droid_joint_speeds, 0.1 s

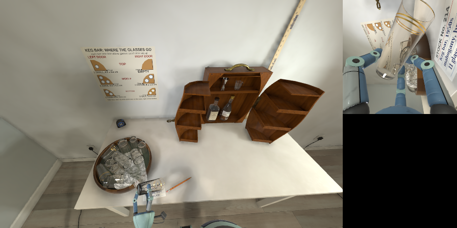R joints -85 79 118 -97 105 53, 228 339 92, 99 11 11, 2 60 -80, 43, tips 0 -49 148, 15 13 148, -14 13 151. Torso joints 306. Base. Head -3 43. Camera 53 207 784, 73 -4 -68, -5 -100 0

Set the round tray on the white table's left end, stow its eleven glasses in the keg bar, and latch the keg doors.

[0.04, -0.70, 0.54, -0.35, -0.71, -0.76, 0.80, 0.000, 0.000, 0.000, 0.000, 0.000, 0.000, 0.000, 0.000, 0.000, 0.000, 0.000, 0.000, 0.00, 0.00, 0.00]
